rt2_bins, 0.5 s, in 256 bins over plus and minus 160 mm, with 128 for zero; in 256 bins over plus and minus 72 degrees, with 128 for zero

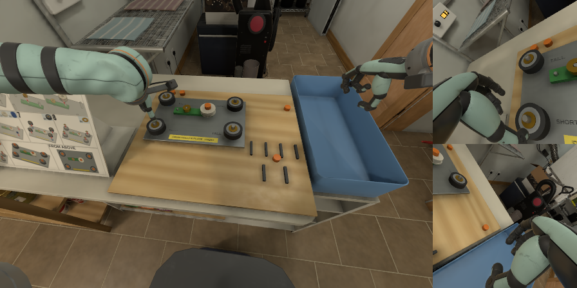R 527 -253 184, 0 0 -100, 94 34 0, 22, tips 13 16 90, 14 63 91, 5 37 62. L 520 261 106, 0 0 -100, -77 -64 0, 45, tips 15 -5 102, 14 -80 103, 4 -45 89. Base. Head 7 42. Camera 195 10 445, 56 9 -82, 12 -99 -3

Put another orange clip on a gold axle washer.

0 128 128 128 128 128 128 187 128 128 128 128 128 128 128 128 128 128 128 128 128 128 128 0 126 133 127 129 127 128 128 114 129 128 128 128 128 128
